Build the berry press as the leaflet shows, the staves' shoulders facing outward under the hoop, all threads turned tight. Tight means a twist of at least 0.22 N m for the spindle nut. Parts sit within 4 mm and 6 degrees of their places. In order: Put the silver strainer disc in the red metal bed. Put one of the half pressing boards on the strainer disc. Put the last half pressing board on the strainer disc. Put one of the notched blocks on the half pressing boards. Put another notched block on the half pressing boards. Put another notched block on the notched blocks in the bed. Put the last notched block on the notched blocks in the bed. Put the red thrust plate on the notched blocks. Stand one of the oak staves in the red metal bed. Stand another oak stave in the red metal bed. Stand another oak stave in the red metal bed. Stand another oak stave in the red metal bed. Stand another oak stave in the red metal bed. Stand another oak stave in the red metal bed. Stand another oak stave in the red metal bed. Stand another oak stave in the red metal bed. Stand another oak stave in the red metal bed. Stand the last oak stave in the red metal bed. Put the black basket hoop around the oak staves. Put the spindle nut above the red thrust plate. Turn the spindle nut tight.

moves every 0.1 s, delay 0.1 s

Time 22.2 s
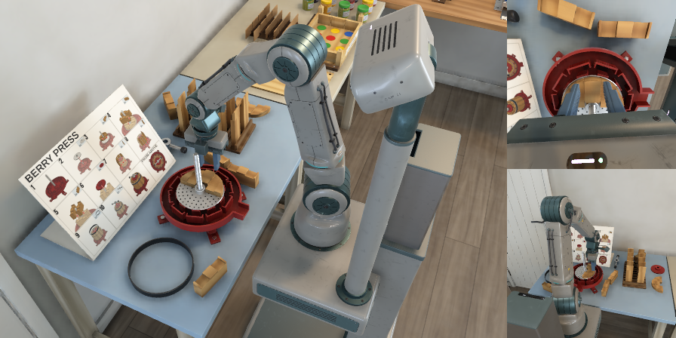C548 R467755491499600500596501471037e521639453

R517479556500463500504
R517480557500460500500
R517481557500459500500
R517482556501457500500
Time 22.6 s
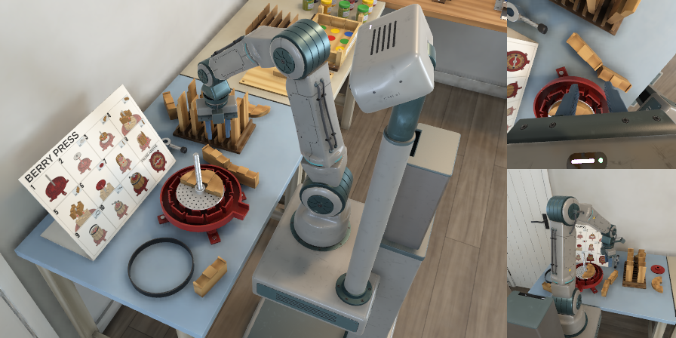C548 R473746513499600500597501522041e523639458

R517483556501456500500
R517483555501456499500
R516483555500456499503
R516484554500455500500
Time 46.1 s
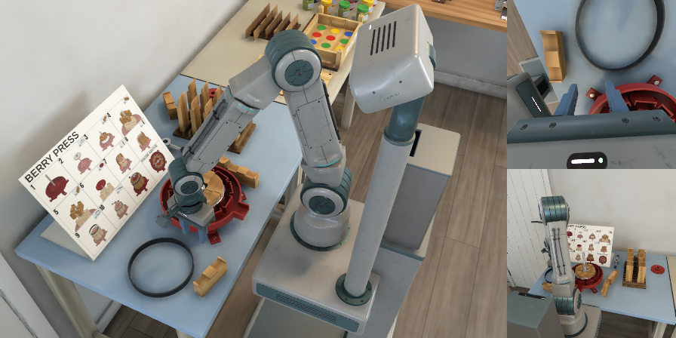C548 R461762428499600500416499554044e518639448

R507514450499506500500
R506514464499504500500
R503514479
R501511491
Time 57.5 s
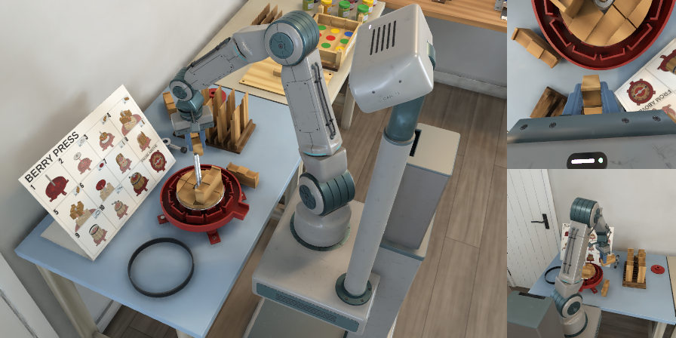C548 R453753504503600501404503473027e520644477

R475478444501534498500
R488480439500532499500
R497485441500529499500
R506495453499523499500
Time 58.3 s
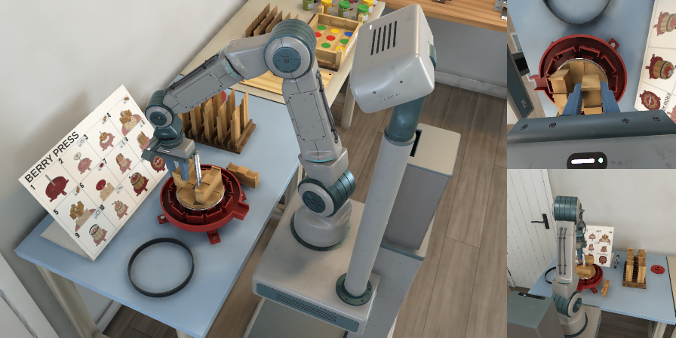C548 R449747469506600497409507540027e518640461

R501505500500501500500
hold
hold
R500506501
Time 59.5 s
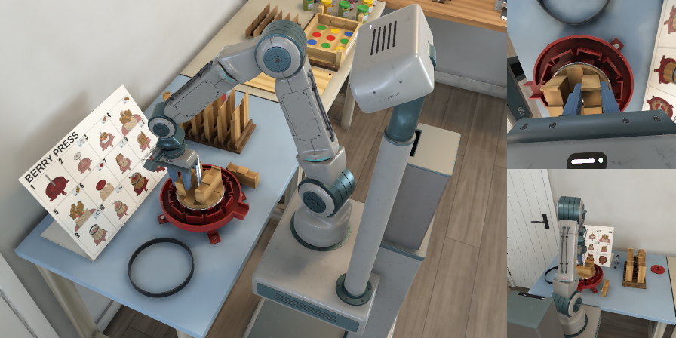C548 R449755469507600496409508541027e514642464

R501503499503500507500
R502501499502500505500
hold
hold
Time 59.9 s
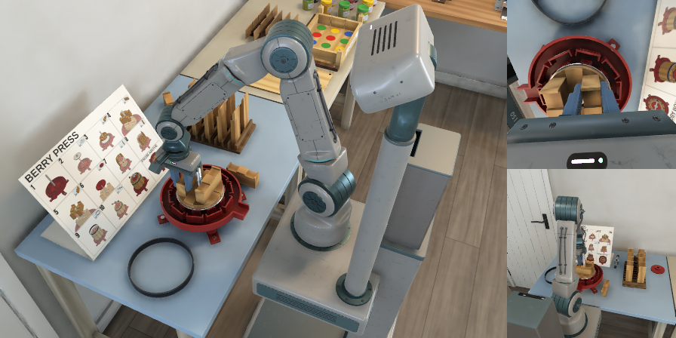C548 R450756468500600499409500541027e516641462

R500500500500500500510
R500500500500500500508
R500498500
R500488500
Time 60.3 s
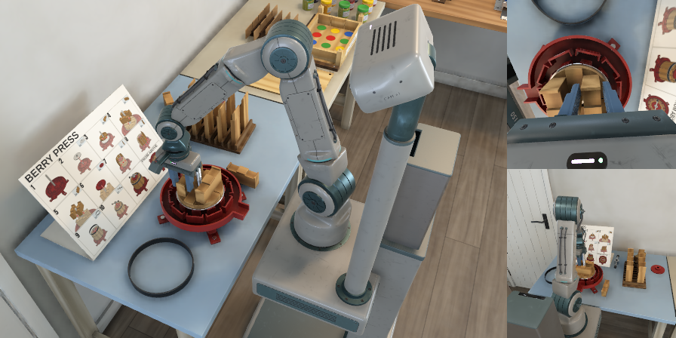C548 R450756468500600499409500541035e517641462

R501475500500502501500
R502458501500510501500
R503446502500520500503
R508439506500529499500
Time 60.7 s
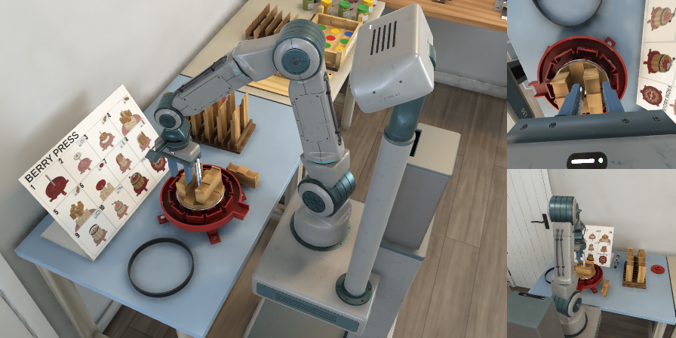C548 R450744469499600499413499550036e522639458

R515441510500533499500
R527455517500535500500
R536475523500535500504
R544499528499537500500
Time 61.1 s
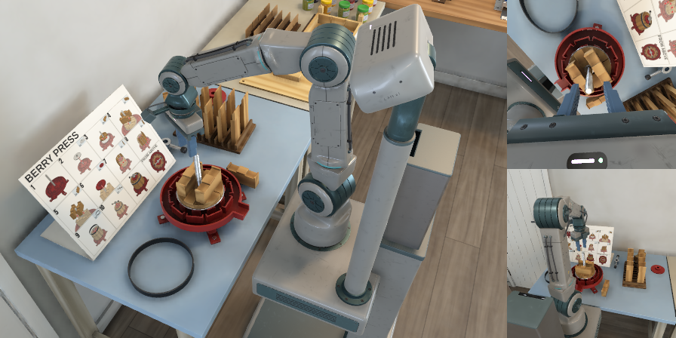C548 R458723474499600500444499583042e536636449

R546518531499538500503
R546531531500539499500
R544537529500539499500
R541543527500537499500
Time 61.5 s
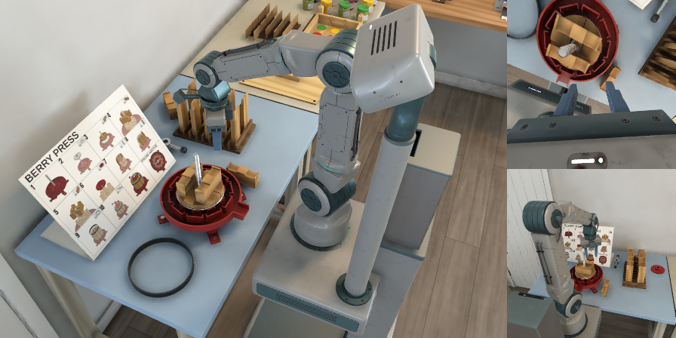C548 R476730486498600499495501600045e544635443

R538547525500534500500
R534553522501527500500
R529556518501520500503
R520555513500511499500
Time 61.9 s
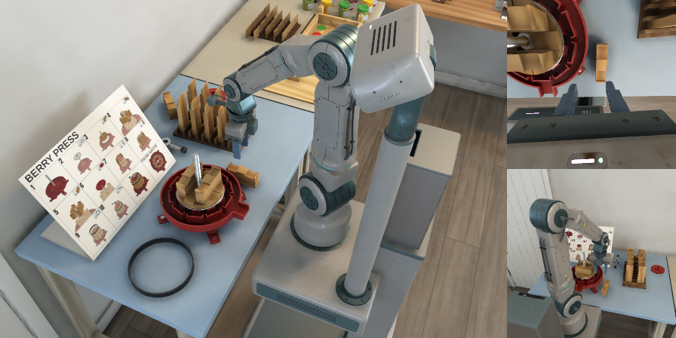C548 R491751496498600500538501592045e541635448

R512549508
R506538504
R502525501
R500512500
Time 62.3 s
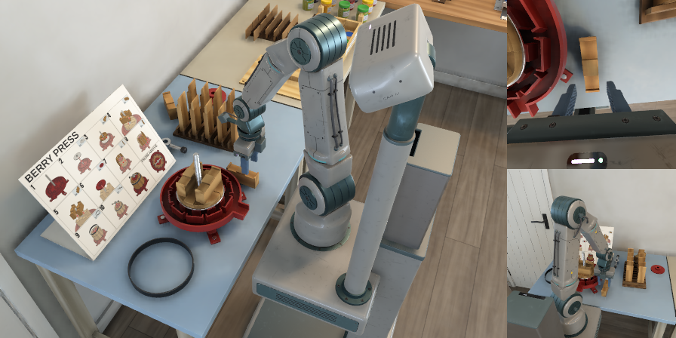C548 R495769499499600500544501590048e531638463

hold
hold
hold
R500510500
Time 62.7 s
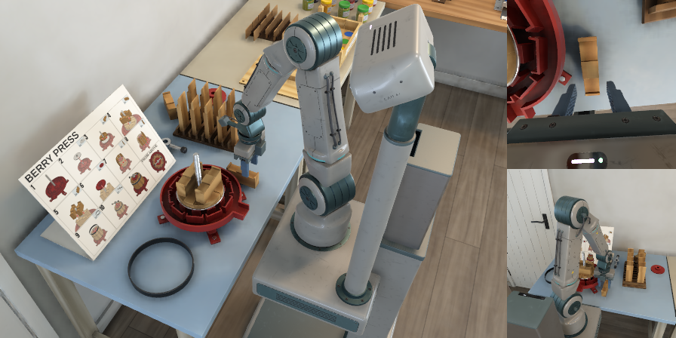C548 R495771499499600500544501590048e529639466

R500520500
R500523500
R499519500
R500512500
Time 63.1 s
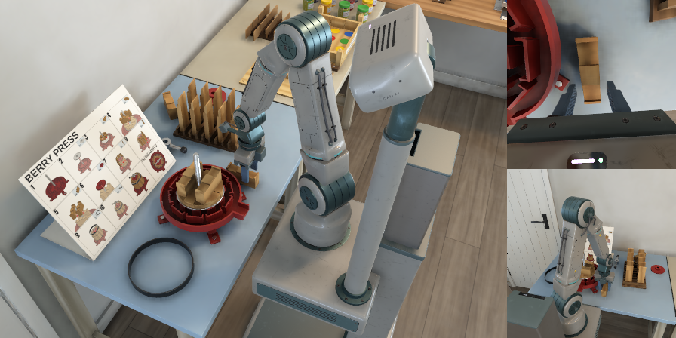C548 R495778499499600500544501590048e525641471

R500506500501500501460
R500501500501500501460
R500500500500500500463
hold
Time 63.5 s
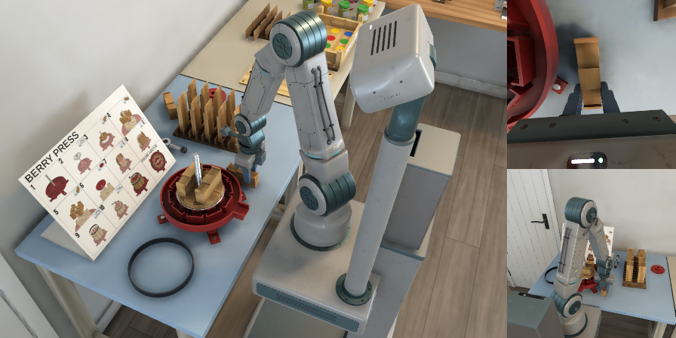C548 R495780499498600501544500590027e523642474

R500498500
R500488500
R500474500
R499456499499500501500
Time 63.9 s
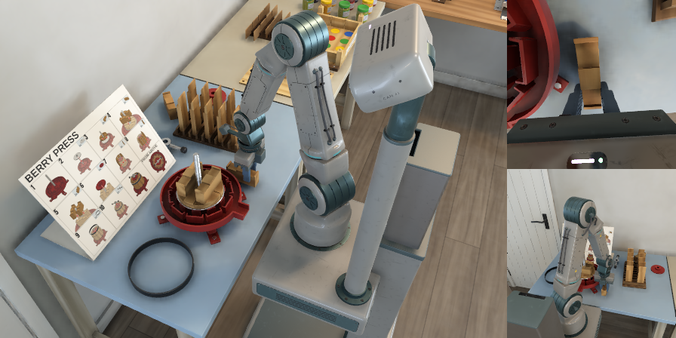C548 R495778499499600500544500590027e524641472

R497442498
R494433496498499501500
R490431494
R482435489497498501500
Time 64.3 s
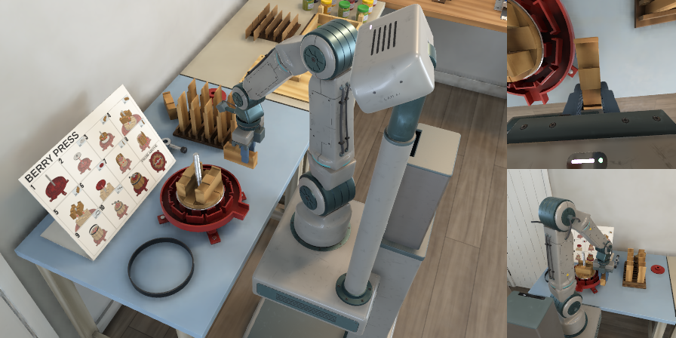C548 R494754498497600499544502590027e537636454

R473442484
R461459476497499500500
R452476469498499500500
R455495466498499501500
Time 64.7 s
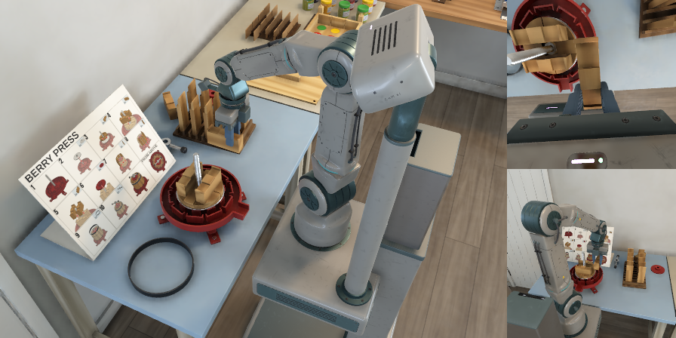C548 R482733490497600495542505591027e545635443

R465506468498499501500
R480514478
R491517489
R498512497
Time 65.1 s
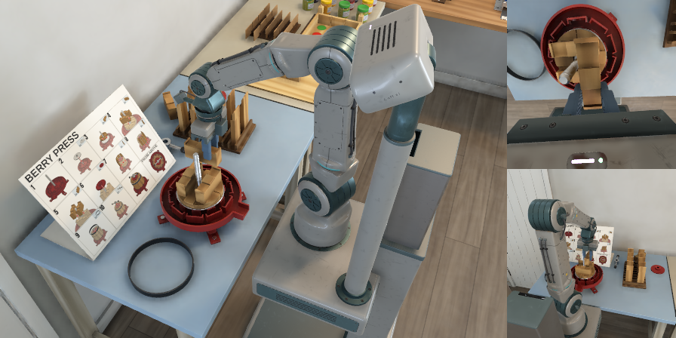C548 R469736479497600493541507591027e540635447

hold
hold
R501500500
R501501500
R500507500
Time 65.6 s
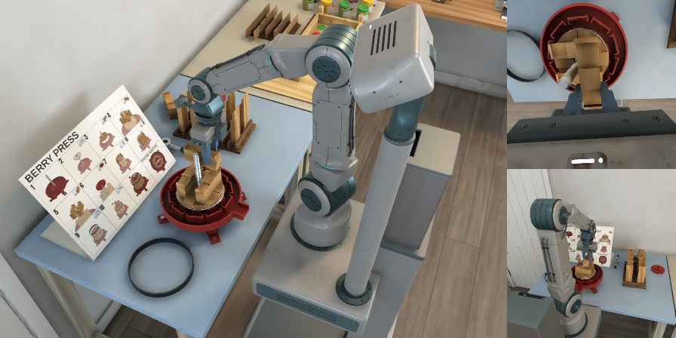C548 R469738478497600493541508591027e539636448

R500513500499500500500
R500514500
R500511501
R500507500
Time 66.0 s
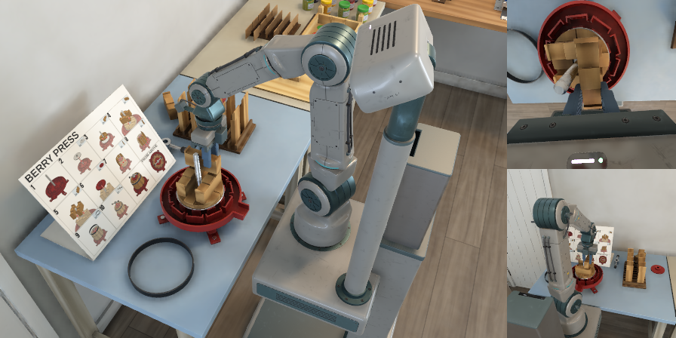C548 R469742478497600492541508591027e537636450

R500504501
R500501501501500500500
R501502501502500500500
R500503500505500498500
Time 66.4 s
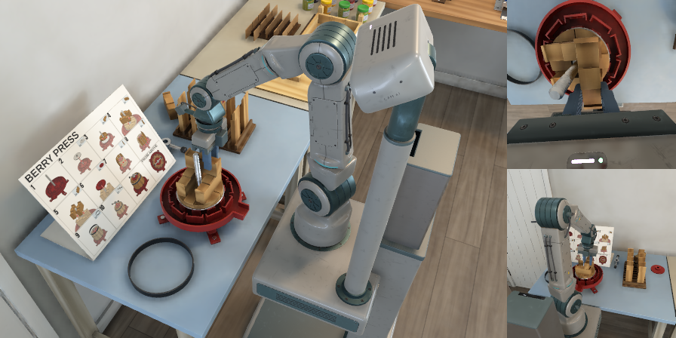C548 R469744479497600493541508591027e536636451

R499503498506500497500
R499502499505500498500
R500501499
hold
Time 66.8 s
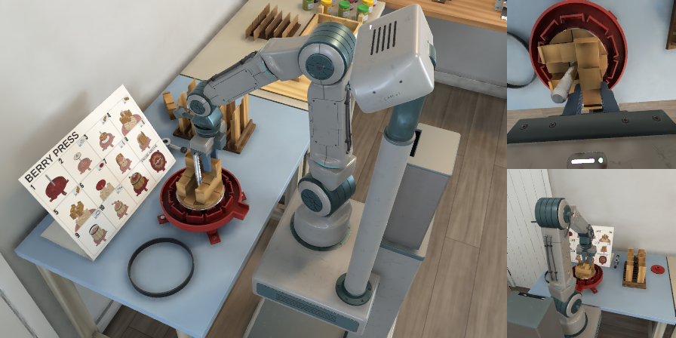C548 R469745478499600500541500591027e536636450

hold
R500501500499500499510
R500501500499500499508
hold
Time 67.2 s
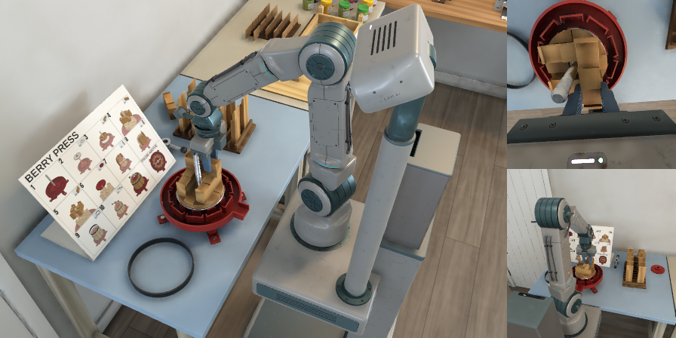C548 R469745478499600500541501591027e536636450

hold
hold
hold
R500498500
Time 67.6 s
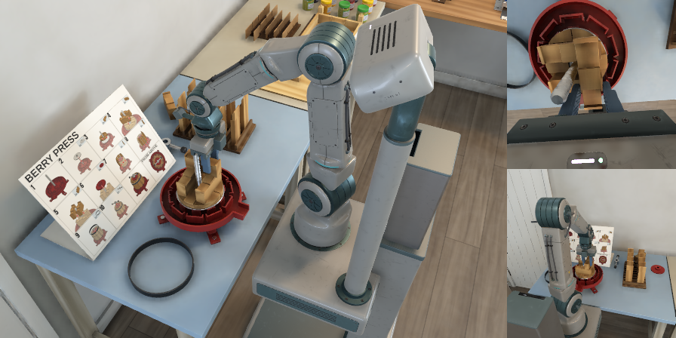C548 R469745478499600499541501591035e535636451

R500488500501500501500
R499476502
R496469511
R491469523
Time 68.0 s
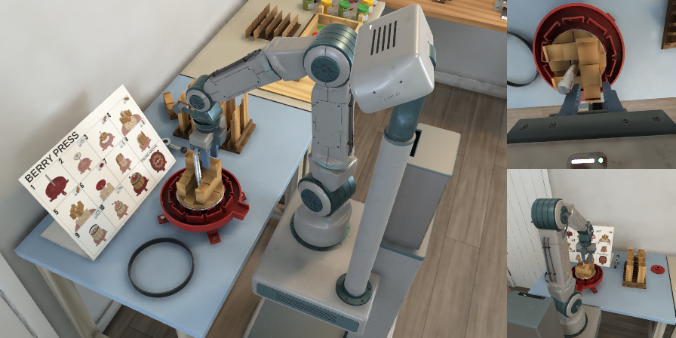C548 R469739479498600500541500591035e538636448

R483477541500504500500
R477486554500508500503
R474496562500511500500
R473501564500512500500e469512548
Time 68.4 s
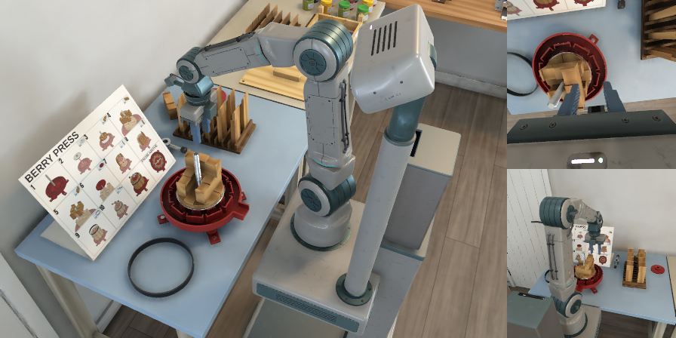C548 R461731496498600500547501588038e533636454

R474503564500512500500
R473505565500513500500
R473506563501513500500
R473506562501514500504
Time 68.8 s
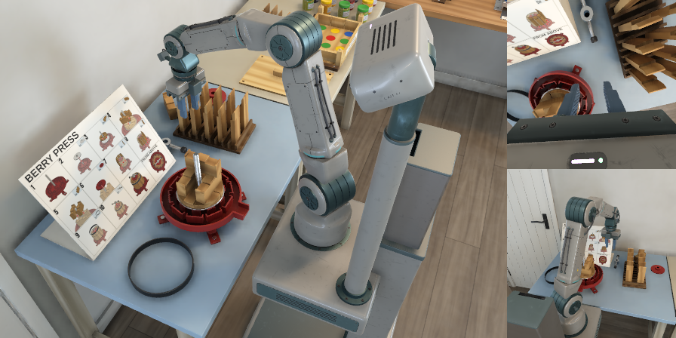C548 R450732522499600500562501578038e521642473

R473506563500514500500
R472508564500515500505
R472511562501514501500
R473516561501514501500
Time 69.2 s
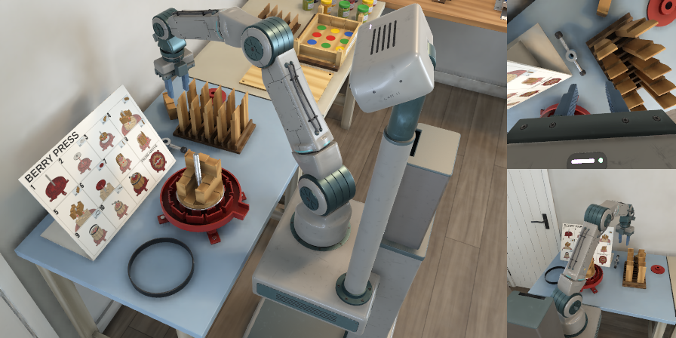C548 R439735548500600500577501564044e507655491

R475524559501514500500
R476533555500514500500
R479544546500513500500
R483551536501512501503
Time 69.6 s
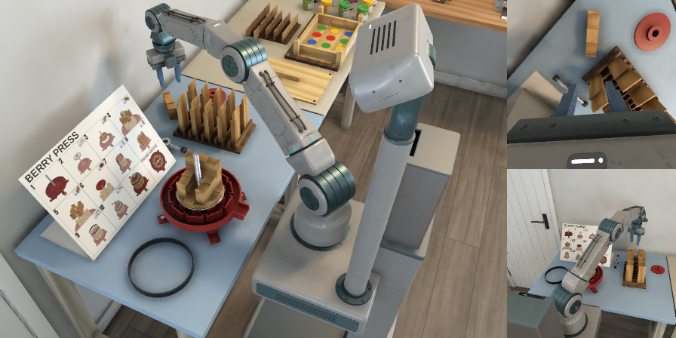C548 R429745571500600500588501548044e493679507

R489554524501510501500
R493549513501507501500
R497537506500505500500
R498525502
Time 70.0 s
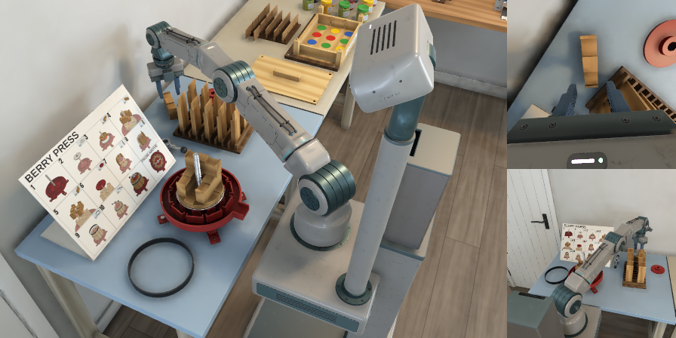C548 R425766580499600500593501536047e486702515

R499512500
hold
R500500500
hold
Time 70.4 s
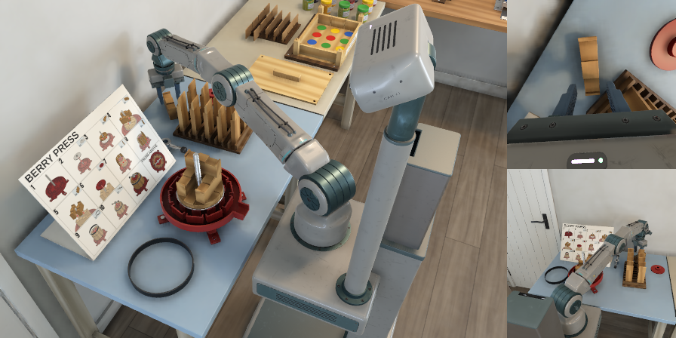C548 R425770580499600500594501535047e485705516

R500501500
R500509500
R500518500
R500522500500501500500
R500519500
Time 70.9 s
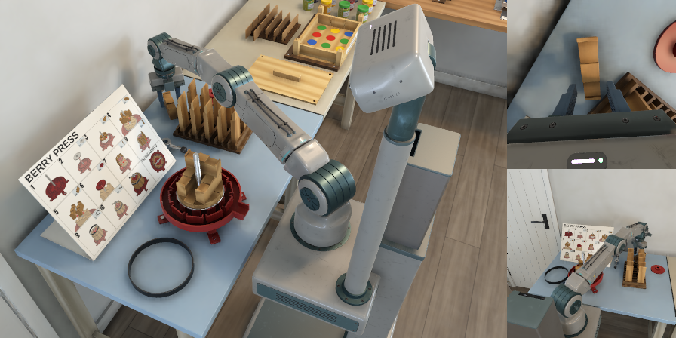C548 R425775580499600500594501535047e485706516

R500512500
R500506500
R500502500
R500501499500500500460
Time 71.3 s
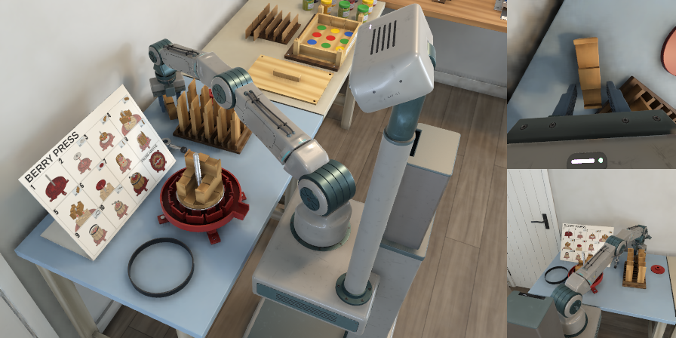C548 R425780580499600500594501534047e484708517

R500501499500500500460
R500500500500500500472
hold
R500498500
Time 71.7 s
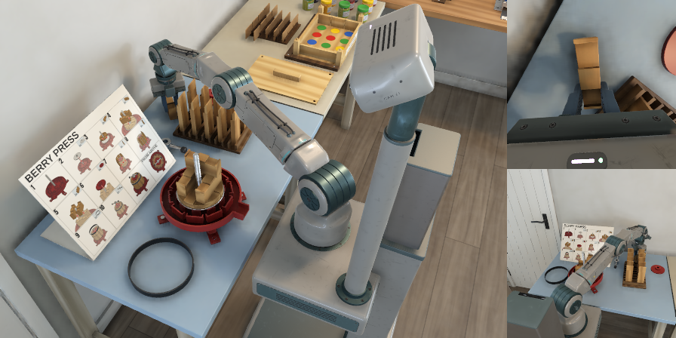C548 R425780580499600500594501534027e484708517

R500488500
R500475499
R501456497
R502443493
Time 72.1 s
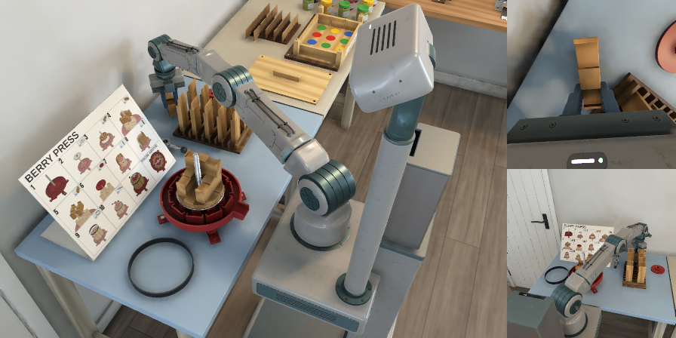C548 R425773580499600500594501534027e485706516

R504435486
R507435477500499500500
R510440467500497500500
R512446458500495499500e523438470
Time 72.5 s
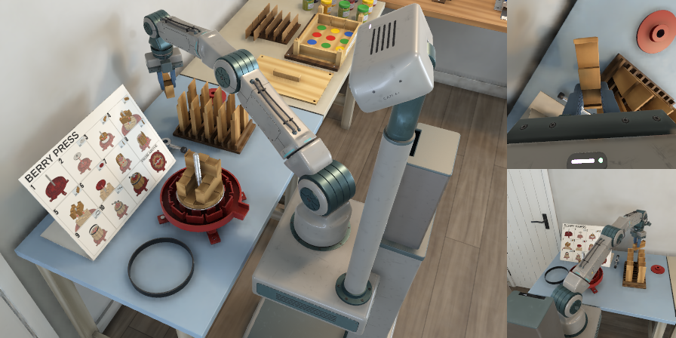C548 R427748573499600500594501535027e488690511

R514455449500492499500
R516463443500491499500
R518472439500490499500
R518479436501489499500
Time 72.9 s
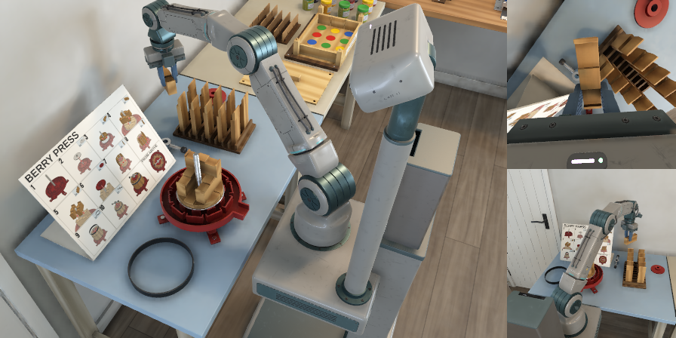C548 R433731552500600501589500545027e498665497

R518484434501488499500
R518485434500488498500
R518486434500488498500
R518486434500488498500
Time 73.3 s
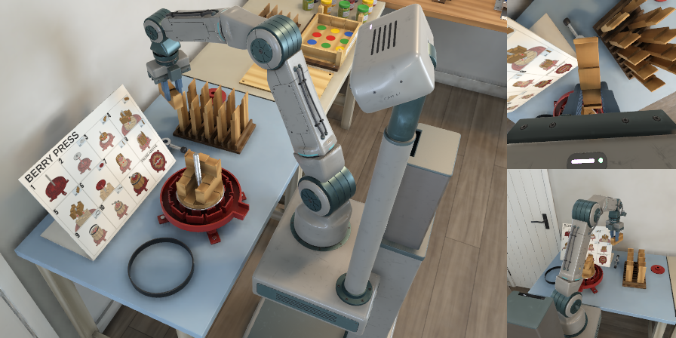C548 R441724525501600502581498559027e510648479

R519486434500488499500
R518485434500488499500
R518486434500488499500
R518487434500488499500
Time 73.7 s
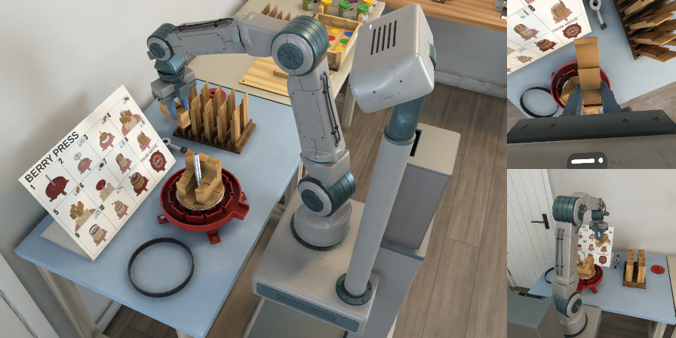C548 R449719499502600504569496572027e523639463

R518489434501488499500
R518492435501488499500
R517498437500489499500
R515507445500490499500
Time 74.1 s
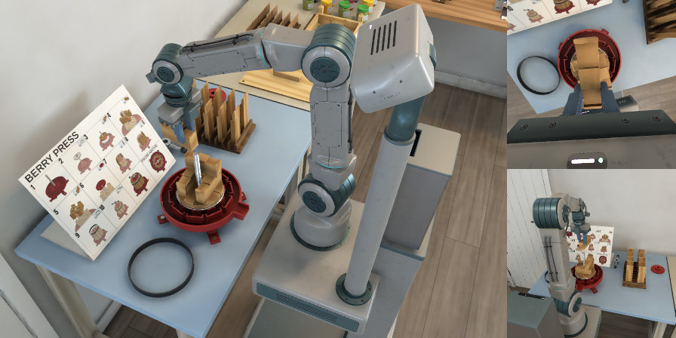C548 R457715472502600506556494582027e536636448

R510523464500492499500
R506537483500493499500
R505543503500493499500
R507540514500494500500
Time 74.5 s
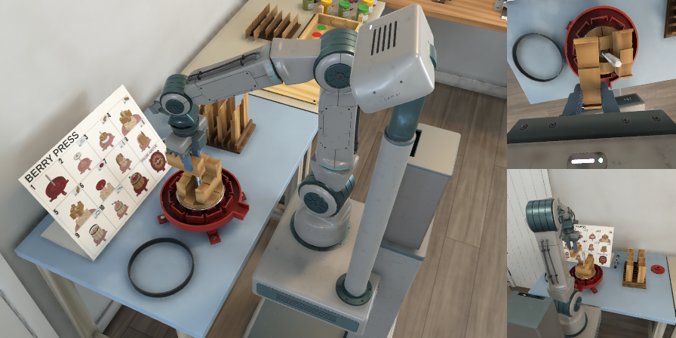C548 R461726459503600507546493588027e541635444

R507531514500496501500
R504522509
R501511504501499500500
hold
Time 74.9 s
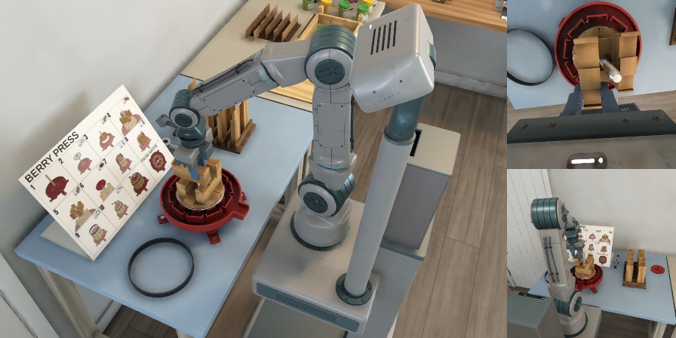C548 R463738464502600507542493591027e537636447

hold
hold
hold
R500506500499500499500
R500512500
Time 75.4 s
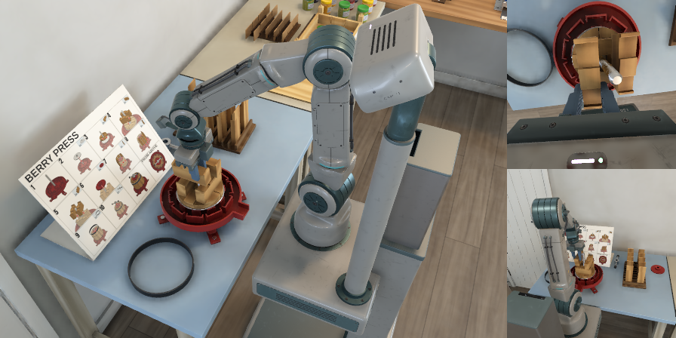C548 R463738464502600507541492591027e536636447

R500514500
R500510500
R501506500
R500504500
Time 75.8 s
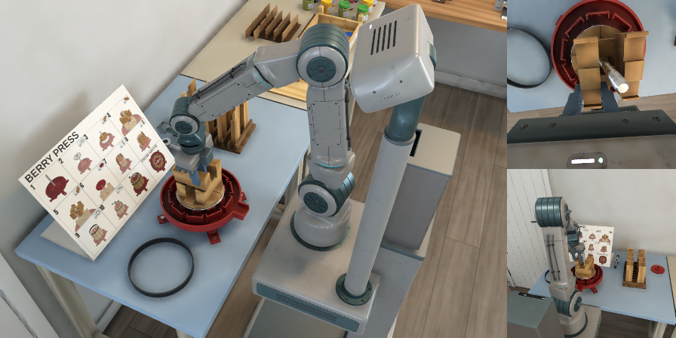C548 R463743464503600507541493591027e533636449

R500502499499500500500
R499501499498500501500
R500502501496500502500
R501503501494500503500
